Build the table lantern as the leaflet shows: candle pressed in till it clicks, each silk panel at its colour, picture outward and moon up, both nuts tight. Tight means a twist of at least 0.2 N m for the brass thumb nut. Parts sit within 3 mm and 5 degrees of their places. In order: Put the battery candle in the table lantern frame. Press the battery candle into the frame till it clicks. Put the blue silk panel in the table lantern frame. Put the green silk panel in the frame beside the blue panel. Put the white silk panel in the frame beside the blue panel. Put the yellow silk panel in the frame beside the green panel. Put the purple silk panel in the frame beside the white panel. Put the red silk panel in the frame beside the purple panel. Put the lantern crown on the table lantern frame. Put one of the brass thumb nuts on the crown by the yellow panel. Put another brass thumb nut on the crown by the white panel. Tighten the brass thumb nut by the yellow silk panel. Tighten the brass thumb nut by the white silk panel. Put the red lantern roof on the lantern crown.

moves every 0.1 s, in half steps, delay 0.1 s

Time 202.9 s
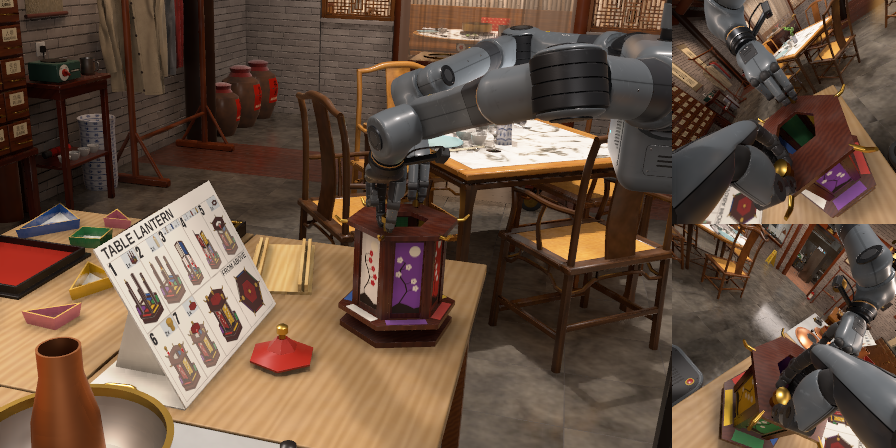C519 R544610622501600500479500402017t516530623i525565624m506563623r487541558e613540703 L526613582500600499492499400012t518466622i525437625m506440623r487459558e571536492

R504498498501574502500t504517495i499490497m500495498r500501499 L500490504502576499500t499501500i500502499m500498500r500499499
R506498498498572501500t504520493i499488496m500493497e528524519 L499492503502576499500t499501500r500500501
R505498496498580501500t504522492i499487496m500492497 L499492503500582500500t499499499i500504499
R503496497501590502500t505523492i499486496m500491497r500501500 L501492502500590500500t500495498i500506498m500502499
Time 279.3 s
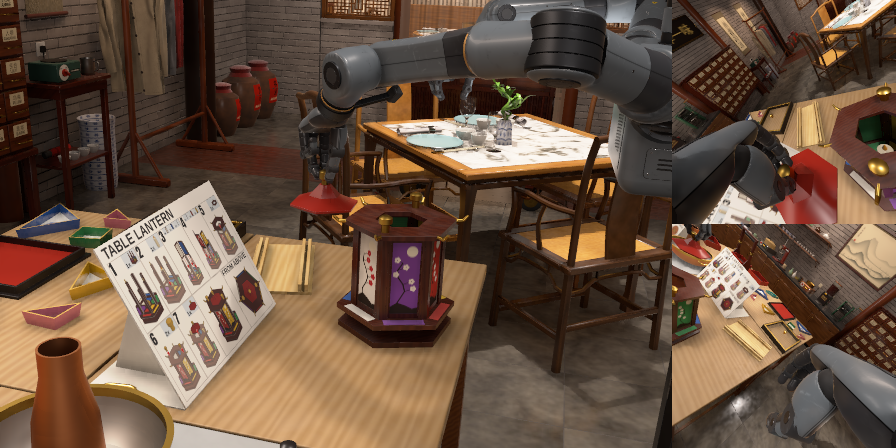C519 R574575722500600500400500492040t517518623i526575625m506575625r487540566e685520705 L502588579499600500544500410012t516467623i525438625m506439624r486458557e573522495

L593500564502520499500
L595500563499518498500
L596502561499518498500
L593508560502518499500
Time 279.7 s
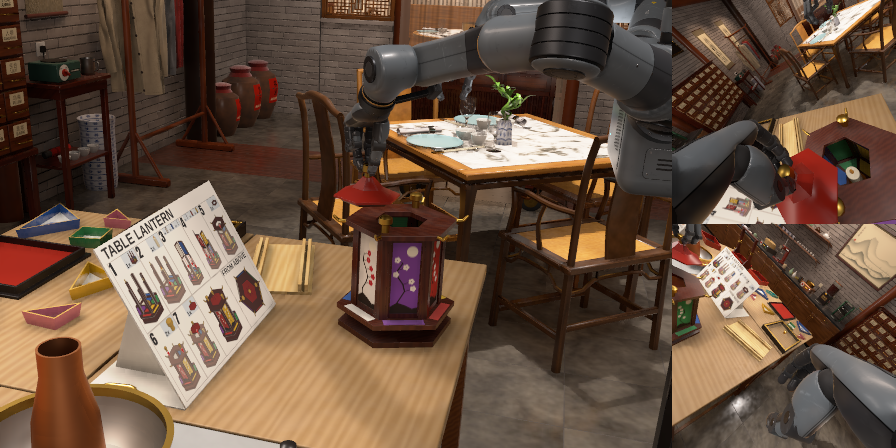C519 R574575722500600500400500492040t517518623i526575625m506575625r487540566e685520705 L522588593500600499531500405012t516467623i525438625m506439624r486458557e574520495

L577514552502516499500e491494515
L553516536500512500500e491494515
L530512520e494496511
L514506507
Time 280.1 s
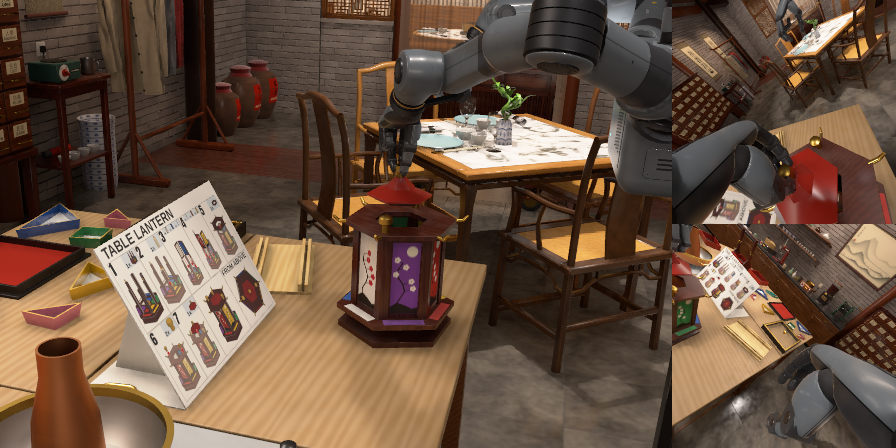C519 R574575722500600500400500492040t517518623i526575625m506575625r487540566e685520705 L534591601499600500522500402012t516467623i525438625m506439624r486458557e572519498

L503500501
L500498500502500499500
hold
hold
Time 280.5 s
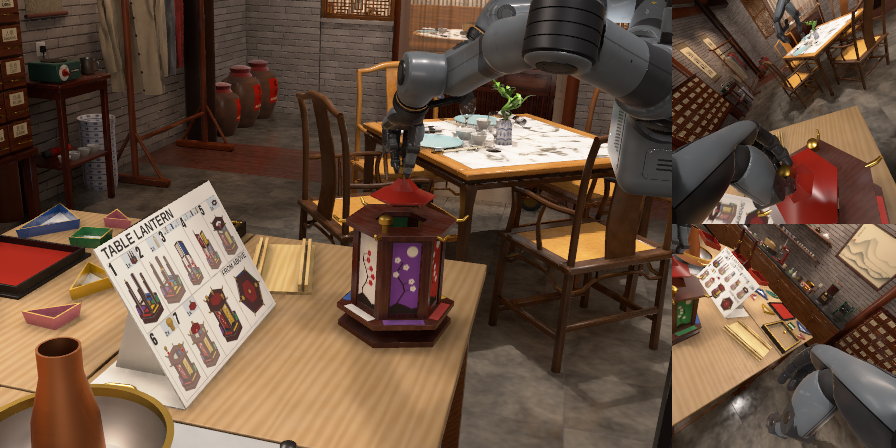C519 R574575722500600500400500492040t517518623i526575625m506575625r487540566e685520705 L535591602500600500522500402012t516467623i525438625m506439624r486458557e572519498

L499514498502498499500
L499528498502496499500
L499530498502496499500
L500524500
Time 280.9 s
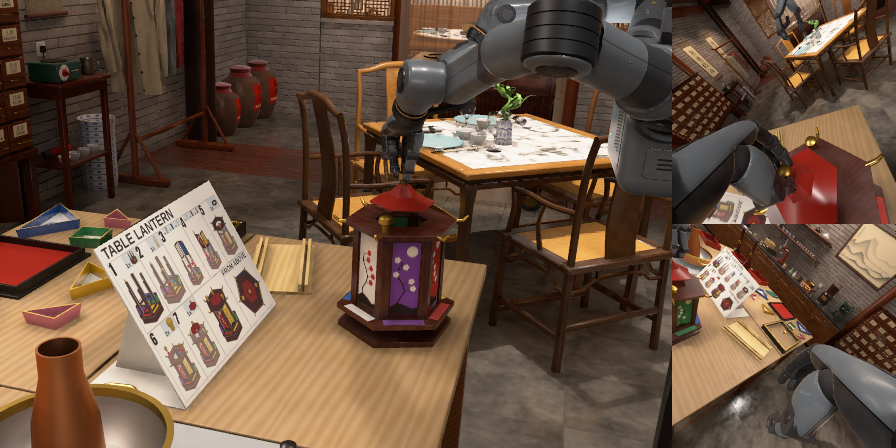C519 R574575722500600500400500492040t517518623i526575625m506575625r487540566e685520705 L534596601501600502524501403012t516467623i525438625m506439624r486458557e571520498

L500518500
L502512499
L500504500501500502500
hold
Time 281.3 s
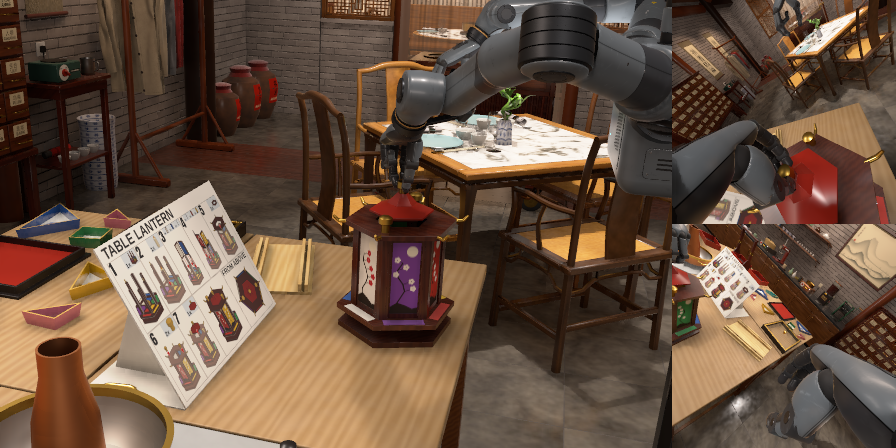C519 R574575722500600500400500492040t517518623i526575625m506575625r487540566e685520705 L534599601500600502524502403012t516467623i525438625m506439624r486458557e571522498

hold
hold
L502500499
L502504499
L500506500
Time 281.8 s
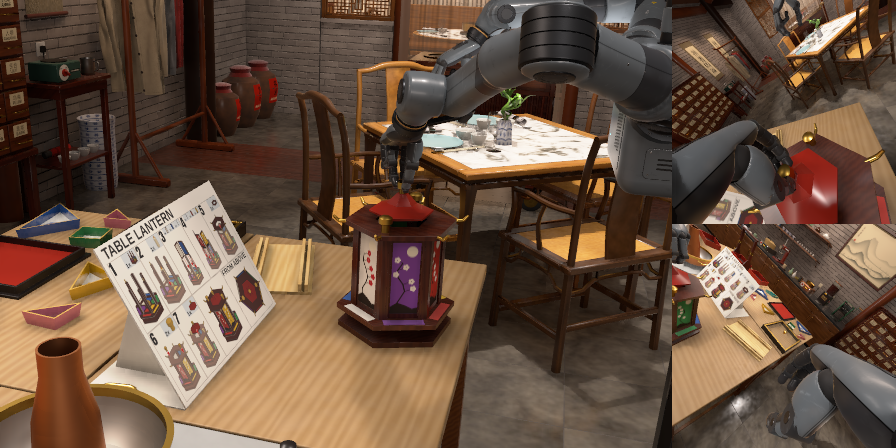C519 R574575722500600500400500492040t517518623i526575625m506575625r487540566e685520705 L534599601500600502524502403012t516467623i525438625m506439624r486458557e571522498

L500508500
L500510500
L502510499
L502510499
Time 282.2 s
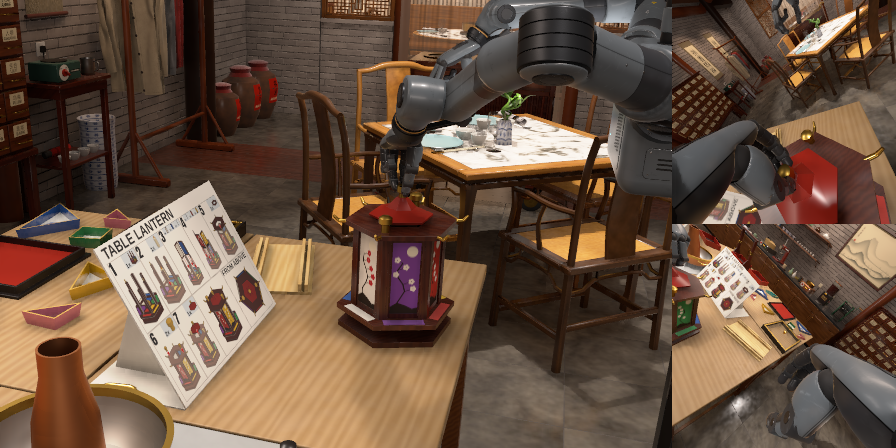C519 R574575722500600500400500492040t517518623i526575625m506575625r487540566e685520705 L534602601500600502524502403012t516467623i525438625m506439624r486458557e570523498

L502510499
L500510500
L500506500t507465482
L500506500
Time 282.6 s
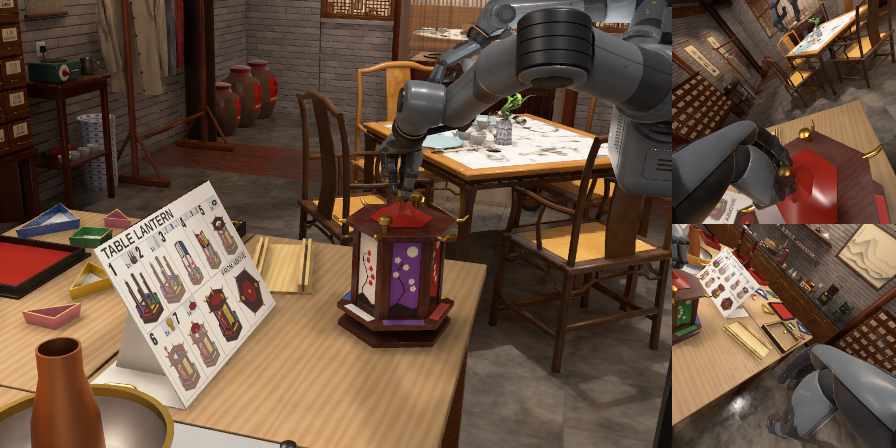C519 R574575722500600500400500492040t517518623i526575625m506575625r487540566e685520705 L534603601500600502524502403012t516467623i525438625m506439624r486458557e570523499

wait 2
Lt503481493i499511496m500509496
Lt500500501i500501500m500501500
L500504500t500501500i500499500m500499500
L499502498t500501500i500498500m500498500
Lt500500499i500498500m500498500
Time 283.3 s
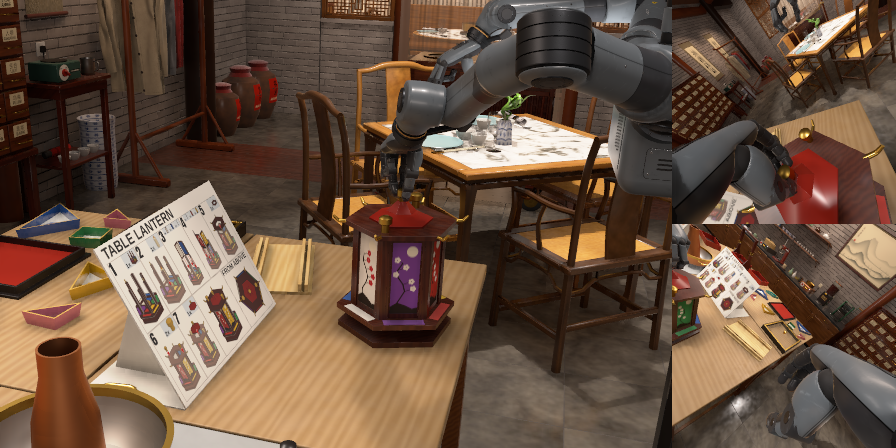C519 R574575722500600500400500492040t517518623i526575625m506575625r487540566e685520705 L534603602500600502524502403016t516470624i525437625m506438624r486458557e570524499

L499496498t500501499i500497500m500497500
L500484500t500508500i501492500m500491500r500501504
L500466500t500512501i501488500m500487500r500501505
L496442502t500509501i501492500m500491500r500501505e512474497
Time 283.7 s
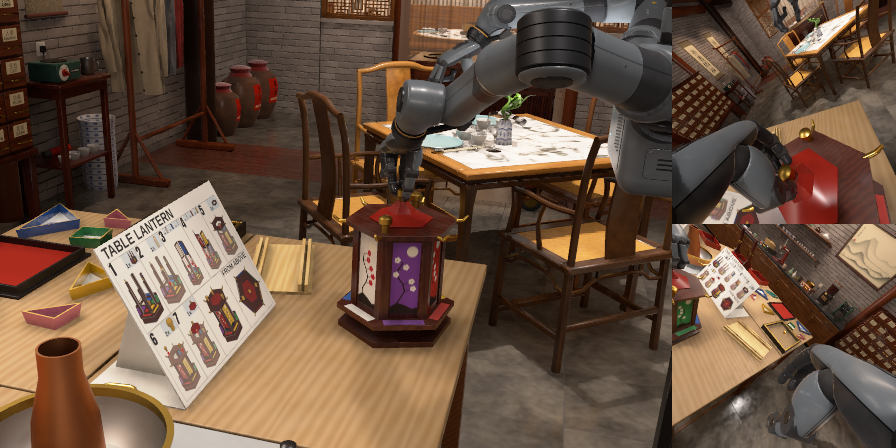C519 R574575722500600500400500492040t517518623i526575625m506575625r487540566e685520705 L534601601500600502524502403028t516475623i526430625m506431624r487458559e571522498

L485422505r500501505e512468502
L454422514497500499500r500501505
L425436524
L426462526497500499500
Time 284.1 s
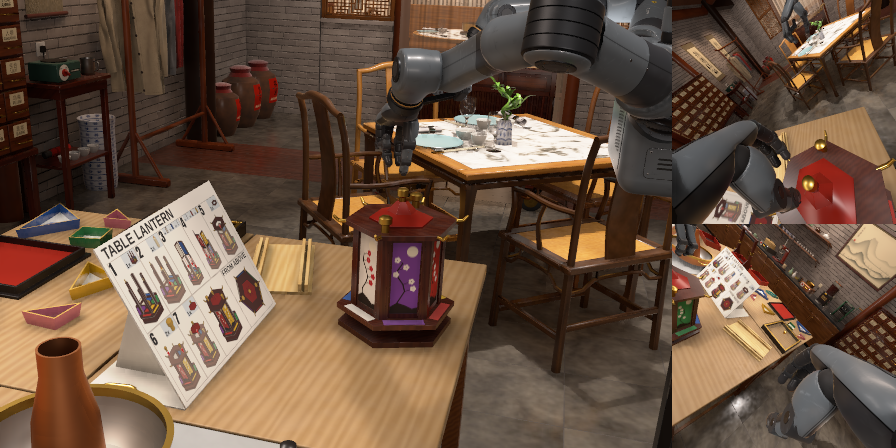C519 R575575722500600500400500492040t517518623i526575625m506575625r487540566e685520705 L528586603500600501525501403040t516482624i526425625m506425624r487460566e570518502

L443484518
L469496509498500501500
hold
hold
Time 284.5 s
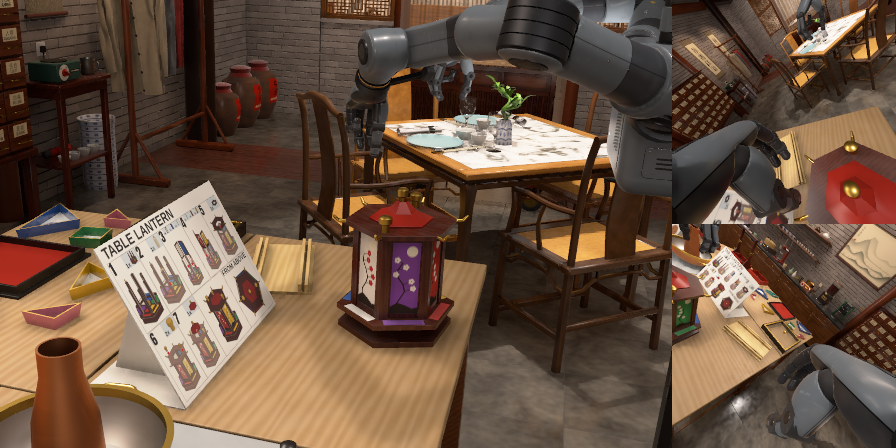C519 R574575722500600500400500492040t517518623i526575625m506575625r487540566e685520705 L517583607501600500525500403041t516482624i526424625m506425624r487460566e566519507

hold
hold
hold
hold
